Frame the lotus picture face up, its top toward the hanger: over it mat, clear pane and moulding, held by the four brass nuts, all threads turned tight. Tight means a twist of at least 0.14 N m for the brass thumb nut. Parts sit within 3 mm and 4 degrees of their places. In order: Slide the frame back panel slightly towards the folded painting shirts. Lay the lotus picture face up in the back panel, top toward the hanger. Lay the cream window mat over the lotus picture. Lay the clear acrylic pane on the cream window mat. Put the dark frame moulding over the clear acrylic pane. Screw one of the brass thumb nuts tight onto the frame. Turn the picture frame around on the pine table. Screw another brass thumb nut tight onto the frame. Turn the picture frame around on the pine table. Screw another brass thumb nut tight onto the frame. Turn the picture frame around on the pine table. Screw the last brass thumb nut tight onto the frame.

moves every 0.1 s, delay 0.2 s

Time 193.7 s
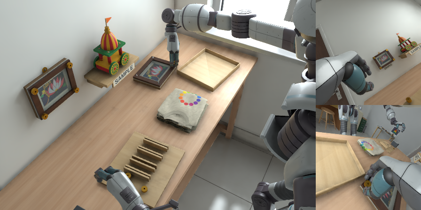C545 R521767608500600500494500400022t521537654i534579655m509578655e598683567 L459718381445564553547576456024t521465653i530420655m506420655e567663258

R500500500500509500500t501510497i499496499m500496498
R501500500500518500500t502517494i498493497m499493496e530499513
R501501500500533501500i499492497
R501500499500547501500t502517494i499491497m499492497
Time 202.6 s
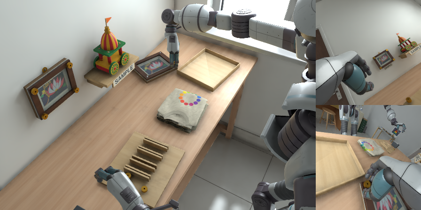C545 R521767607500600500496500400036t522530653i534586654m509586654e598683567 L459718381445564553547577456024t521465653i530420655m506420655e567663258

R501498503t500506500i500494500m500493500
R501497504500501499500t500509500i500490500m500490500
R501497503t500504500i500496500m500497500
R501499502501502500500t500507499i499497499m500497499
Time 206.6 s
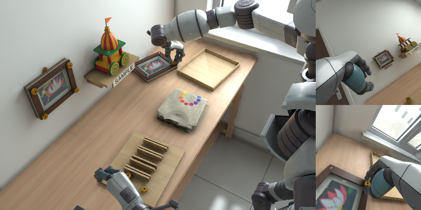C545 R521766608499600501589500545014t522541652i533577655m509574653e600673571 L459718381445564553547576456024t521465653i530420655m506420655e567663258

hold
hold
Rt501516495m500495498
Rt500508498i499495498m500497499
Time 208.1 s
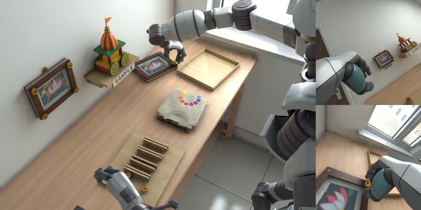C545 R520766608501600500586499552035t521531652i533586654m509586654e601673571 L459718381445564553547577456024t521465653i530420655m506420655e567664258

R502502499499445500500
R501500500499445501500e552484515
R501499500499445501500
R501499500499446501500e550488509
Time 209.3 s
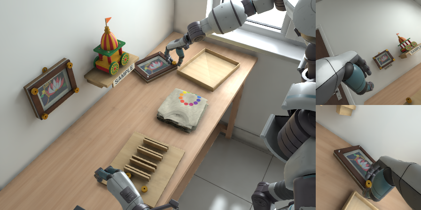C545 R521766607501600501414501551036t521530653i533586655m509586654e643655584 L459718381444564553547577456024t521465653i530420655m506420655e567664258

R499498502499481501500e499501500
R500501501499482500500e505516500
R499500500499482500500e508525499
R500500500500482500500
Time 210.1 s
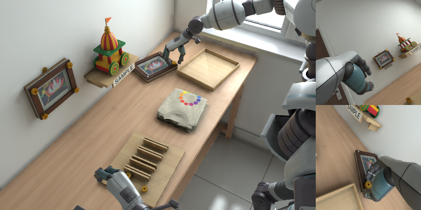C545 R521766608501600501400501496036t521530653i533586655m509586654e645663583 L459718381445564553547576456024t521465653i530420655m506420655e567663258

R499501501500465500500e475537491
R499501501500457500500
R499501501500450499500
R498500501500446499500
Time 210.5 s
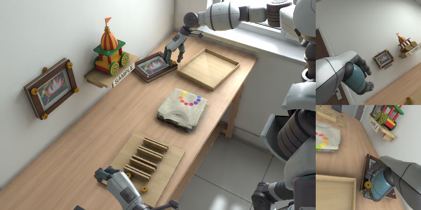C545 R521766608500600501412500453036t521530653i533586655m509586654e640678580 L459718381445564553547576456024t521465653i530420655m506420655e567664258

R498500500501448498500
R498499500501456498500
R499498500501468497500
R500499501501483497500
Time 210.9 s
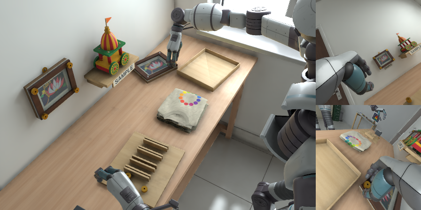C545 R521766608498600500466499406036t521530653i533586655m509586654e613684573 L459718381445565553547576456024t521465653i530420655m506420655e567663258

hold
hold
hold
R500499500
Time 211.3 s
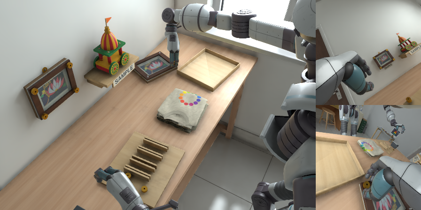C545 R521766608499600499495499400036t521530653i533586655m509586654e598683567 L459718381445564553547576456024t521465653i530420655m506420655e567664258

Rt500501500
R500500500t500504500i500496500m500496500
R501502501t500508500i500492500m500492500
R501502501500501500500t500510500i500490500m500490500
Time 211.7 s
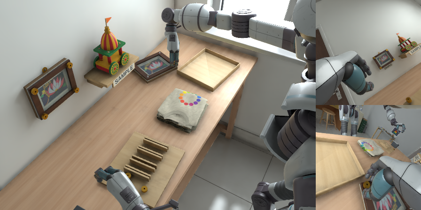C545 R521766608500600500495500400036t521530653i533586655m509586654e598683567 L459718381445564553547576456024t521465653i530420655m506420655e567664258

R501501501t500502500i500499500m500499500
R501500500500501500500t501506498i500499499m500499499
R501500500500502500500t501510496i500497498m500497497
R501500500500507500500t502517495i499491498m500492497
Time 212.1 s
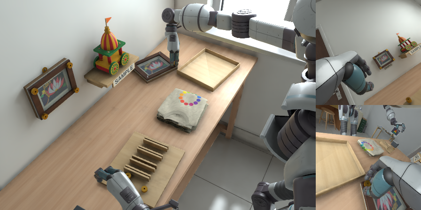C545 R521766608500600500494500400020t521537653i533578655m509578655e598683567 L459718381445564553547576456024t521465653i530420655m506420655e567664258

R500500500500514500500t501514497m500492498e522499509
R500500500501529500500t501512497
R501501500501544501500
R502501499500551502500e579500521
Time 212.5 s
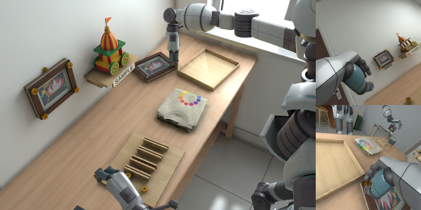C545 R521766608501600500484500401016t522541652i533577654m509578653e603683570 L459718381445564553547576456024t521465653i530420655m506420655e567664258

R502501499499552502500t502513496
R501501499499548502500e561487513
R500501498500541502500e546477511
R500501498500536502500e532471509
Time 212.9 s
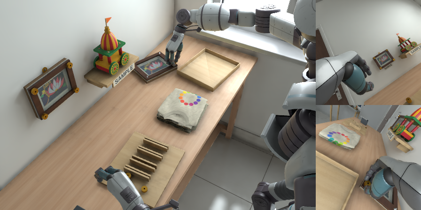C545 R521766608502600501425502433015t521541652i533577654m509578654e631683578 L459718381444564553547577456024t521465653i530420655m506420655e567663258

R500501499500533502500e520468507
R500502499500527501500e512469505
R501502500500522501500e505473504
R501502500500520501500
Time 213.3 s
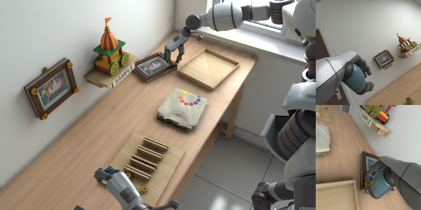C545 R521766608501600500402501483015t521541652i533576654m509577654e645671582 L459718381445564553547577456024t521465653i530420655m506420655e567663258

R501501500500520500500
R500502500501521500500e496483502
R500502500501521500500
R500501500500521500500
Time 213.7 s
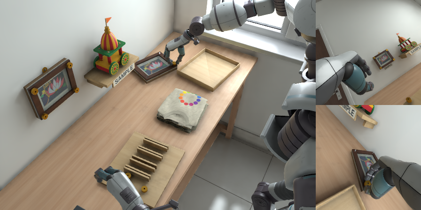C545 R521766608501600500401501514015t521541652i533577654m509578654e646662583 L459718381445564553547577456024t521465653i530420655m506420655e567663258

R500502500500521500500e499501500
R500502500501522500500
R500501500501522499500
R500501501501528499500
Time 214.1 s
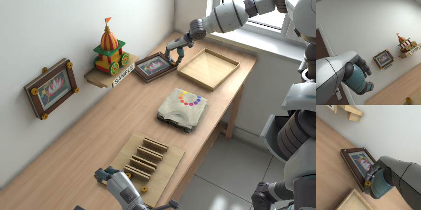C545 R521766607500600499410500543015t521541652i533576654m509577654e646659584 L459718381445564553547577456024t521465653i530420655m506420655e567664258

R499501501501537500500t503512497e485510498
R499501500501543500500
R498501501501549499500e463510496
R498501501501553499500
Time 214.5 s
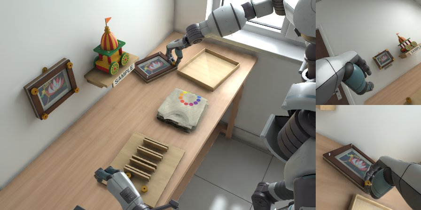C545 R521766607500600499435500576015t521541652i533576654m509577654e643662583 L459718381445564553547577456024t521465653i530420655m506420655e567663258

R498501500501555499500e448513491
R499501500501556498500
R499501500501556498500e444515484
R499501500501556498500
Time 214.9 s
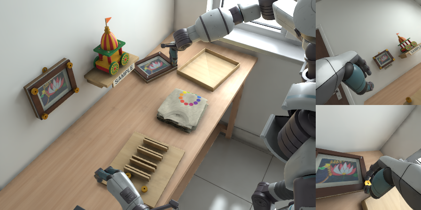C545 R521766607498600499504501600015t522541652i533576654m509577654e628667581 L459718381445564553547576456024t521465653i530420655m506420655e567663258

R498500499500555498500
R499501499500552498500e453518478
R499501499500544498500
R500500499499532498500
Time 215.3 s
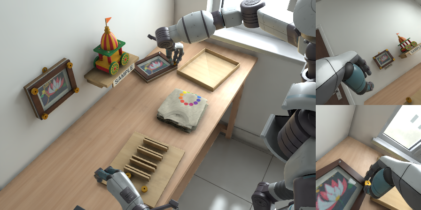C545 R521766608498600501575501566015t522541652i533577654m509577654e607674574 L459718381445564553547576456024t521465653i530420655m506420655e567663258

R500501498499517499500
hold
hold
hold
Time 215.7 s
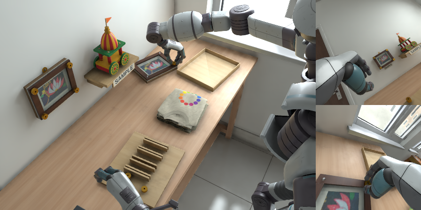C545 R520766607500600500597500524015t521542652i533577654m509577654e596678567 L459718381445564553547576456024t521465653i530420655m506420655e567663258

Rt502508498i499496499m500496498
R500500500t500502500i500499500m500499500
Rt500499500i500501500m500501500
hold
R500500500500498499500t500499500i500501500m500501500
R500500500500495499500i500501500m500501500
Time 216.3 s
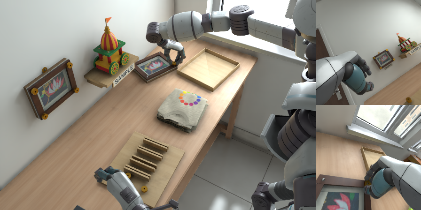C545 R521766607500600500597500524018t521540653i534578655m509578654e596679567 L459718381445564553547577456024t521465653i530420655m506420655e567663258

R500500500500489500500t500497500i500504500m500504500
R500500500500482500500t500491500i500509500m500509500
R501500500500466500500t500490500i500507500e525486515
R501500500500452500500t500493500i500504500m500504500
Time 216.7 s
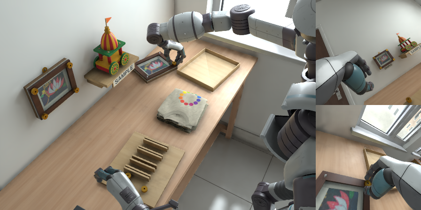C545 R520766607501600500594499535022t521538653i534580655m509581654e597678568 L459718381445564553547577456024t521465653i530420655m506420655e567663258

R502500499499445500500e547480522
R502500499499443500500m500499500
R502500499499443501500e554482518
R501500499499443501500
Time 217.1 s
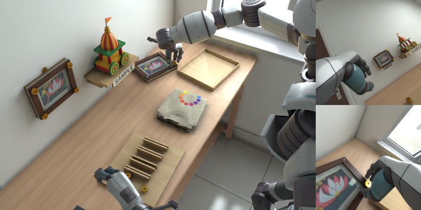C545 R520766607501600500550499587036t521530653i534586655m509587654e610672575 L459718381445564553547577456024t521465653i530420655m506420655e567664258

R501500499499443501500e555485511
R501500500499443501500
R501499500498448502500e543488505
R502501500498453502500
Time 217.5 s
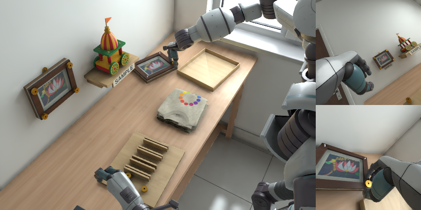C545 R521766607502600501469500595036t521530653i534586655m509586654e631665582 L459718381445564553547577456024t521465653i530420655m506420655e567664258

R501500501499460502500e517485503
R501501501499469501500
R499499501499477501500
R500498502499480501500
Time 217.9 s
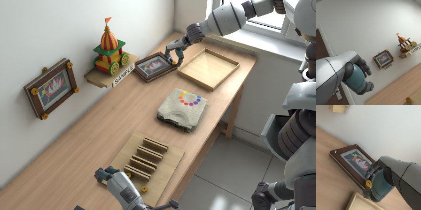C545 R521767607501600501418500557036t521530653i534586655m509586654e644660583 L459718381445564553547576456024t521465653i530420655m506420655e567663258

R500499501499480501500
R500500501499481500500
R500500501499481500500
R499500501499481500500
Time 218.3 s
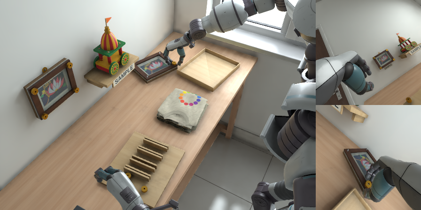C545 R521766607501600501405500530036t521530653i534586655m509586654e645656584 L459718381445564553547577456024t521465653i530420655m506420655e567664258

R499500500499480500500e504521498
R500501499499483501500
R502505500500490505500
R502506500500497506500
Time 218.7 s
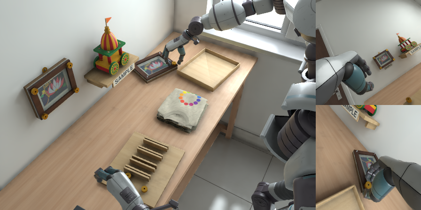C545 R521766607501600500400501503036t521530653i534586655m509586654e644660583 L459718381445564553547577456024t521465653i530420655m506420655e567663258

R502504500
hold
R500503500500500500500
hold
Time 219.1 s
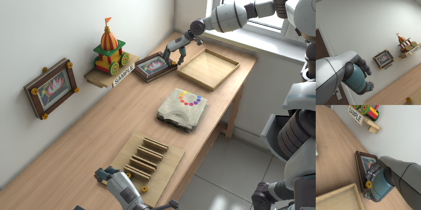C545 R521767607494600500400494498037t521530653i534587655m509586654e648665583 L459718381445564553547577456024t521465653i530420655m506420655e567663258

hold
R501500501t500501500i500498500m500497500
R501498501t500505500i500494500m500494500
R501498502500501499500t500508500i500491500m500491500
Rt500510500i500489500m500490500
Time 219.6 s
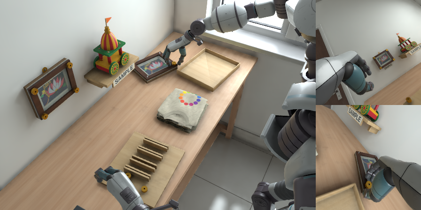C545 R521767607494600500400494498036t521530653i534586655m509586654e648666583 L459718381445564553547577456024t521465653i530420655m506420655e567663258

R501499501501502500500t500510500i500495500m500495500
R501500501501503500500t500502501i500495500
R501500501500508500500t501502499i499497499m500497498
R501501501500514500500t502513495i498491497m499491496
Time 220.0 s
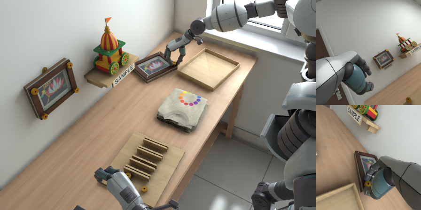C545 R521766608495600500400495499018t521538653i534576655m509577655e648665583 L459718381445564553547576456024t521465653i530420655m506420655e567663258

R501500500500517500500t503520493i498490496m499489495e501488501
R500499499500513500500t503521493
Rt502518494m500491497
R499499500500502500500
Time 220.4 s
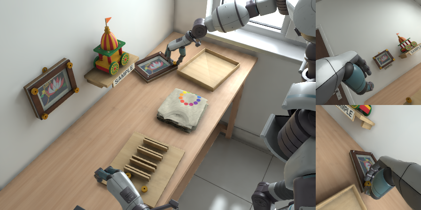C545 R522767608495600501401495516015t521539652i533574654m509575654e648661583 L459718381445564553547577456024t521465653i530420655m506420655e567663258

hold
hold
R500499500500501500500
R500500500500507500500e504505500
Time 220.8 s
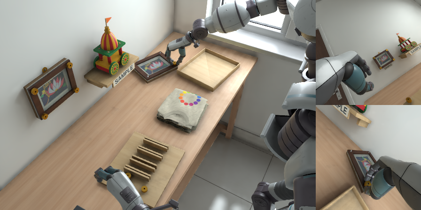C545 R522767608495600501403495522014t521539652i534574654m509575654e649660584 L459718381445564553547576456024t521465653i530420655m506420655e567663258

R500500499500515500500e507511499
R500499499501518500500t502520494i498491497m499491496e509516498
R500499500501514500500t503523492i498489496m499489495
R500500501500508500500t503526491i498488496m499488495e504510499
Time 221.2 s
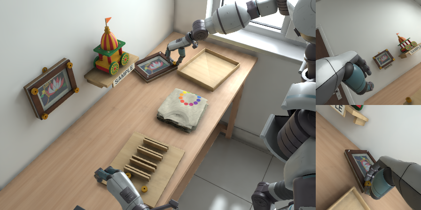C545 R522767608495600502405495532014t521539652i534574654m509575654e650662583 L459718381445564553547576456024t521465653i530420655m506420655e567663258

Rt504527490i498487495m499487494
R500499500500501500500t504529489i497486495m499486494
hold
hold
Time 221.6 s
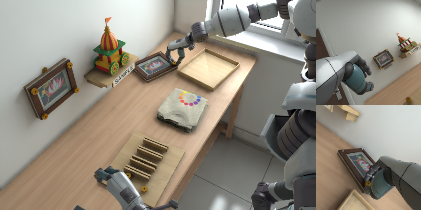C545 R522767608495600503411495545014t521540652i534573654m509574654e652667583 L459718381445564553547576456024t521465653i530420655m506420655e567664258

R500499499500512500500
R500499499500522500500
R500499499501519500500
R500499500501510500500
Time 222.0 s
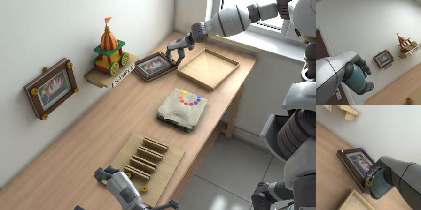C545 R522767608496600503414495550013t521540652i533574654m508574654e652667583 L459718381445564553547576456024t521465653i530420655m506420655e567664258

Rt504528490
R500499500500501500500
hold
Rt504527490
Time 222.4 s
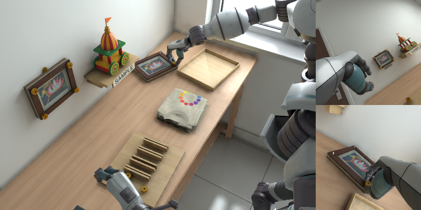C545 R522767608496600504424494565013t521540652i533574654m508574654e651670582 L459718381445564553547576456024t521465653i530420655m506420655e567664258

R500499500500502500500
R500499500500512500500t503526491i498487496
R499499500500521500500
R499499499500518500500
R499499499501510500500t504525492m500487495e492500500
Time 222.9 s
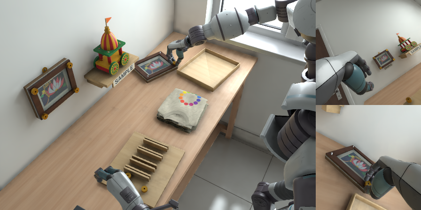C545 R522767608496600504429494570013t520540652i533573654m508574654e650671582 L459718381445564553547576456024t521465653i530420655m506420655e567664258

Rt505524492i498489496m500488495
R500499500500502500500i498490496
Rt505522493m499488495
Ri498491497m499489495
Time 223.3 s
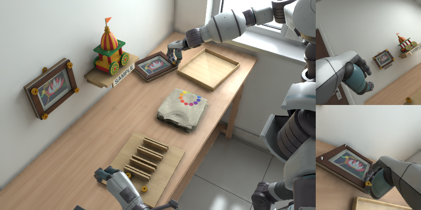C545 R522767608497600505442494581014t519539653i534572654m509575655e647672582 L459718381445564553547576456024t521465653i530420655m506420655e567663258

Rt505521493
hold
R500499500500503500500
R500499500500509500500
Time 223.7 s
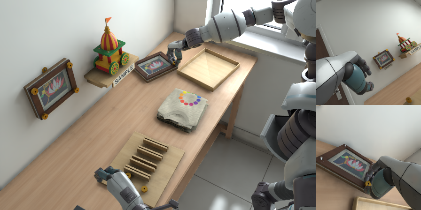C545 R522767608497600505442494581014t520540653i534573654m509575654e647672582 L459718381445564553547576456024t521465653i530420655m506420655e567664258

R499499500500510500500
hold
hold
Rt506522492
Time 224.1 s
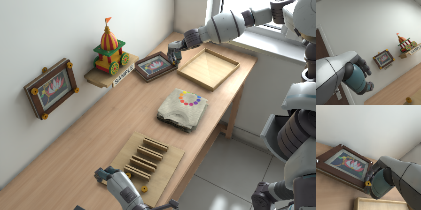C545 R522767608497600505450494586014t520539653i534573654m509575654e645673582 L459718381445564553547576456024t521465653i530420655m506420655e567664258

hold
R500499500499501499500t503511497i499495498m500494498
R500499500496501497500t499500500i500499500m500499500
R499498501495500497500i500501500m500501500
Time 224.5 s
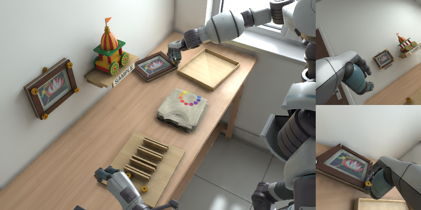C545 R522767608497600505451494587014t520539652i534573654m509575654e645673582 L459718381445564553547576456024t521465653i530420655m506420655e567664258

Rt499500500
R500499500499499500500t501500500i500501500m500501500
R501499500500497500500i500502500m500501500
R501498500500493500500t501496500i500506500m500506500
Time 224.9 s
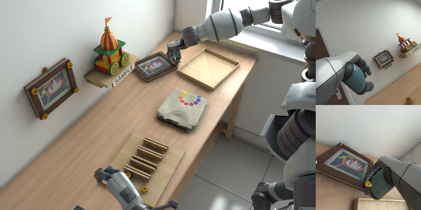C545 R521766608500600500451500587018t519537653i534574655m509576655e644672582 L459718381445564553547576456024t521465653i530420655m506420655e567663258

R500499500500487500500t501491499i500512499m500510499
R500499500500479500500t501492500i499511500
R500500500500471500500t501496500i499507500m500505500e512490502
R501500500499467500500e510484502
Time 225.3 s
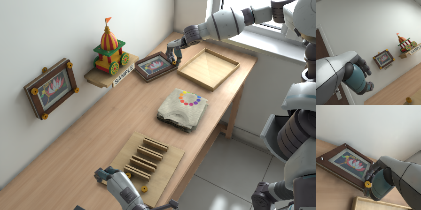C545 R521766608501600501439500579031t520532653i534582654m509583654e646672582 L459718381445564553547577456024t521465653i530420655m506420655e567664258

R501500500499469500500
R500499501499473501500
R500501500499476500500e499493501
R500500501499477500500
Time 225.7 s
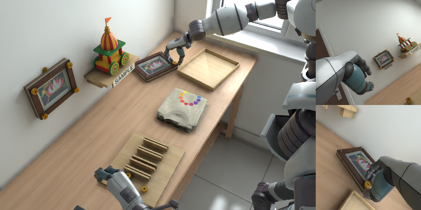C545 R522766608501600501411501545037t521529653i533587654m509587655e649667583 L459718381445564553547577456024t521465653i530420655m506420655e567663258

R500500500499477500500
R500500500499477500500
R500501500499480501500
R500504500500488505500
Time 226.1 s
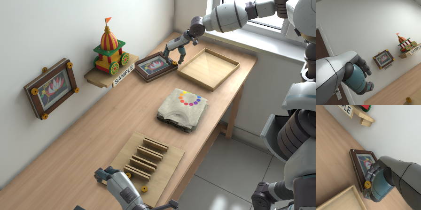C545 R522766608501600501401501512037t521529653i533587654m509587655e649665583 L459718381445564553547576456024t521465653i530420655m506420655e567663258

R501506500500496506500
hold
R501502500
R500502500500500500500i500499500
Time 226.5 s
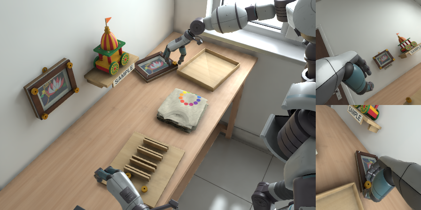C545 R522767608495600500400495498037t521529653i533587654m509587655e650670582 L459718381445564553547576456024t521465653i530420655m506420655e567663258

hold
hold
R501499500t501502500i501499500m500498500
R501498500500501500500t501505500i500496500m500494500
R501498500t501508500i500492500m500491500
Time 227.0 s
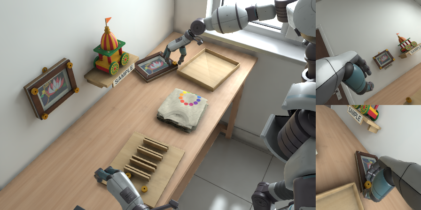C545 R522767608494600500400494498037t521529653i533586654m509587655e650670582 L459718381445564553547577456024t521465653i530420655m506420655e567663258

Rt500510500i500490500m500489500
R501499500500501500500t500510500i500490500m500495500
R501500500500502500500t500502500i500496500m500495500
R500500500500503500500t500499500i500501500m500498499e499494501
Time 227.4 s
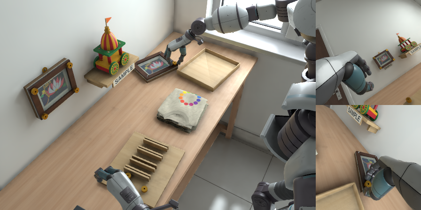C545 R522767608494600500400494499022t522537653i534579654m509578655e651670582 L459718381445564553547577456024t521465653i530420655m506420655e567663258

R500500500500503500500t501510497i499496499m500492497
Rt502523492i498490496m500488494
Rt502524492
Rt502521493m499488495
